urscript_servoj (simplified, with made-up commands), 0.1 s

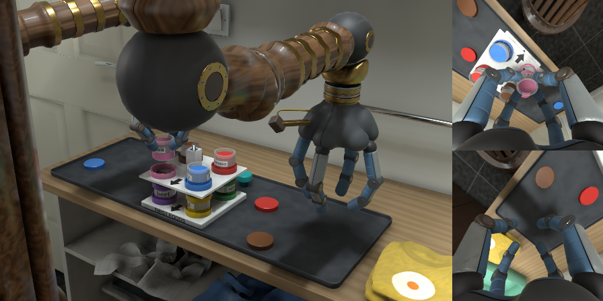R joints 8 -7 -2 99 0 -92 -1, 483 -280 123, 0 0 -100, 100 -8 0, 61, tips 0 -40 179, 41 0 179, 0 41 179, -41 0 179. L joints -10 -5 -12 103 -1 -98 16, 467 82 162, 0 0 -100, -100 9 0, 40, tips 0 29 178, 30 0 177, 0 -31 178, -30 0 178. Torso joints 763. Base. Camera -342 -539 571, 80 46 -39, 50 -86 1
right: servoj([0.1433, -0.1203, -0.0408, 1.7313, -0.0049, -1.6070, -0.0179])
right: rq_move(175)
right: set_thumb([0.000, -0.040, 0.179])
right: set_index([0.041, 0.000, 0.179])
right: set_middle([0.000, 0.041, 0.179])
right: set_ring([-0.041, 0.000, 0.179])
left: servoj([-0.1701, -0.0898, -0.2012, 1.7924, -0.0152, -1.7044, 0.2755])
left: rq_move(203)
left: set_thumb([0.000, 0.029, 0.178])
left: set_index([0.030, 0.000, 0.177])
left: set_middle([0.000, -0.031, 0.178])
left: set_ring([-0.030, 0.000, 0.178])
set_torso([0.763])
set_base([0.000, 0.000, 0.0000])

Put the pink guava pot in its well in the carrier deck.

right: set_index([0.040, 0.000, 0.179])
right: set_middle([0.000, 0.040, 0.179])
right: set_ring([-0.040, 0.000, 0.179])
left: servoj([-0.1697, -0.0900, -0.2006, 1.7849, -0.0152, -1.6968, 0.2747])
left: rq_move(222)
left: set_thumb([0.000, 0.016, 0.172])
left: set_index([0.012, 0.001, 0.168])
left: set_middle([-0.001, -0.011, 0.168])
left: set_ring([-0.010, 0.000, 0.169])
